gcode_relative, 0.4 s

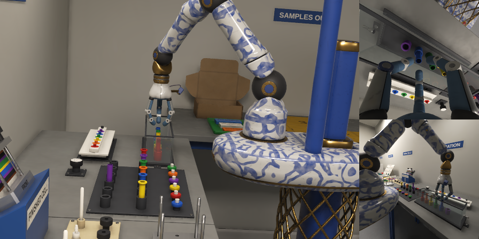R 405 -259 107, -1 0 -100, 0 100 0, 30, tips 0 -22 147, 22 13 147, -19 11 147. Base. Camera 450 1570 512, -7 -98 -21, -100 5 7

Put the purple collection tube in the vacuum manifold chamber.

G91 G1 X20.4 Y69.6 Z24.9 A0.0 B0.0 C0.0 S30.4
M100 (index) -4.6 -2.3 -0.4
